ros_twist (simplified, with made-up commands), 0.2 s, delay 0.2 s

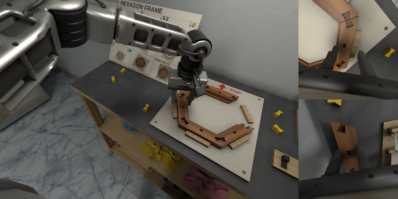R 379 -662 63, 0 0 -100, 31 95 0, 33. L 466 -11 65, 0 0 -100, -13 99 0, 46. Base. Camera 116 19 443, 65 16 -75, 25 -97 0

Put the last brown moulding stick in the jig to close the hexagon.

right_twist: {linear: {x: -0.144, y: 0.164, z: 0.046}, angular: {x: 0.01, y: -0.01, z: 0.19}}
right_gripper: {position: 0.023}
left_twist: {linear: {x: 0.066, y: 0.203, z: 0.003}, angular: {x: 0.00, y: 0.00, z: -0.69}}
left_gripper: {position: 0.046}
cmd_vel: {linear: {x: 0.000, y: 0.000}, angular: {z: 0.00}}
